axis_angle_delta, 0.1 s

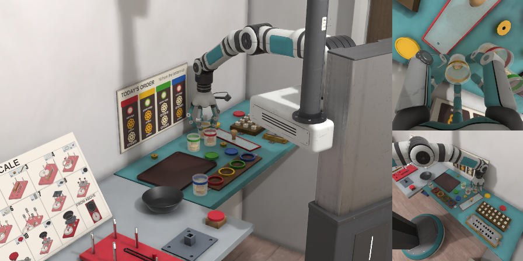R 776 -20 60, 0 0 -100, -2 100 0, 62, tips 0 -39 147, 37 -12 147, 23 31 147, -23 31 147, -37 -12 147. Base. Camera -1065 1154 971, 78 -48 -40, -53 -85 -1

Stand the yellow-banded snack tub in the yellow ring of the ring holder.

position: 0.0 0.0 0.0; gripper: 5.3; thumb: 0.0 0.5 0.0; index: -0.5 0.2 0.0; middle: -0.3 -0.4 0.0; ring: 0.3 -0.4 0.0; little: 0.5 0.1 0.0
